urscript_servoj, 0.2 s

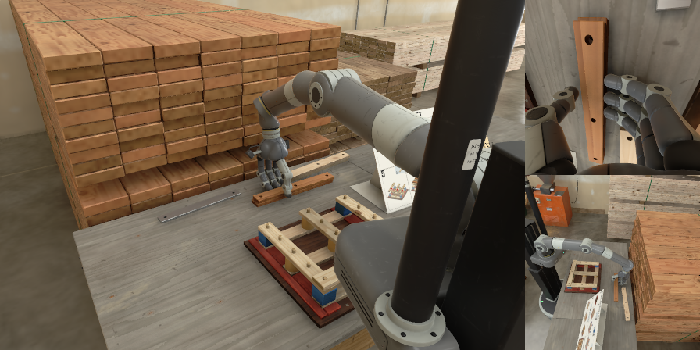R joints -10 77 1 40 -28 88 -33, 749 118 23, -19 -6 -98, 93 30 -20, 44, tips 0 -71 176, 30 -4 167, 0 -4 167, -30 -4 167. Torso joints 855. Base. Camera -364 429 701, 85 -20 -48, -23 -97 0
servoj([-0.1758, 1.3428, 0.0112, 0.7060, -0.4896, 1.5369, -0.5709])
rq_move(182)
set_thumb([0.000, -0.071, 0.176])
set_index([0.030, -0.004, 0.167])
set_middle([0.000, -0.004, 0.167])
set_ring([-0.030, -0.004, 0.167])
set_torso([0.855])
set_base([0.000, 0.000, 0.0000])

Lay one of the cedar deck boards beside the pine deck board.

servoj([-0.1759, 1.3438, 0.0110, 0.7041, -0.4900, 1.5382, -0.5714])
rq_move(221)
set_thumb([0.000, -0.052, 0.178])
set_middle([0.000, -0.004, 0.168])
set_base([0.000, 0.000, 0.0001])
